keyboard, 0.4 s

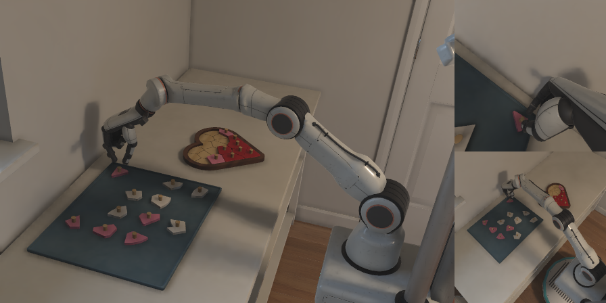R -287 928 1503, 0 100 0, -97 0 23, 5, tips 21 48 177, 22 86 179, 9 62 105, -14 57 94, -30 55 85. Base. Camera 1775, 4 50 86, 100 -7 0

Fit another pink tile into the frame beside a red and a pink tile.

> a1 f23 s2
